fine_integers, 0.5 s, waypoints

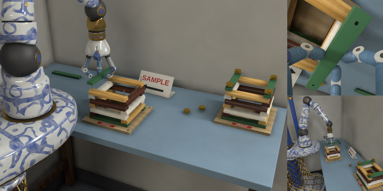R 371 7 952, -1 1 -100, -22 98 1, 25, tips 0 -26 133, 15 10 131, -15 11 131. Base. Camera -430 -826 1463, 70 55 -46, 61 -79 0
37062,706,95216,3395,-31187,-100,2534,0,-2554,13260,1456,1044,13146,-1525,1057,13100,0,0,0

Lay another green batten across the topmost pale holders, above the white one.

37047,703,94264,3369,-31192,16,1091,0,-2127,13044,1254,744,12946,-1329,751,13001,-1,21,1
